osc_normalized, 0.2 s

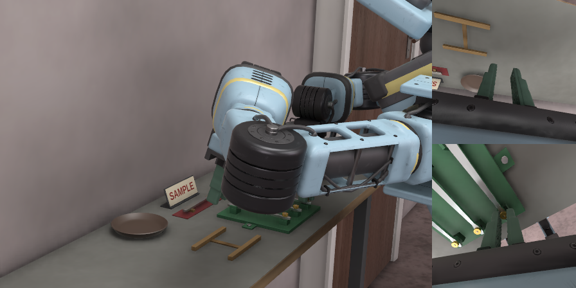R 394 -54 39, 0 0 -100, -36 -93 0, 11. L 418 298 141, 29 4 -96, 0 100 4, 24. Base. Camera -168 1343 570, 48 -84 -27, -87 -50 3

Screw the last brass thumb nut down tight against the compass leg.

[0.001, 0.003, 0.006, -0.002, 0.002, -0.683, 1.00, 0.000, 0.000, 0.000, 0.000, 0.000, 0.000, 0.57, 0.000, 0.000, 0.000]
